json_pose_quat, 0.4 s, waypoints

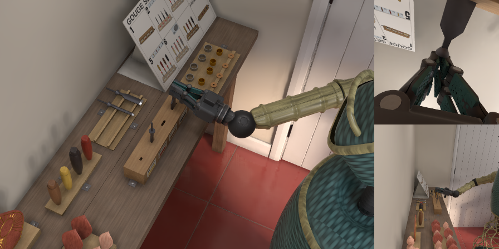R 742 -120 151, 91 37 21, -38 93 1, 5. Base. Camera -61 630 1497, 41 -41 -81, -68 -74 3
{"arm": {"position": [0.742, -0.120, 0.151], "rotation": [0.761, -0.119, 0.619, 0.150], "gripper": 0.005}, "base": [0.000, 0.000, 0.000]}

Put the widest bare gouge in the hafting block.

{"arm": {"position": [0.742, -0.119, 0.142], "rotation": [0.762, -0.118, 0.619, 0.151], "gripper": 0.000}}
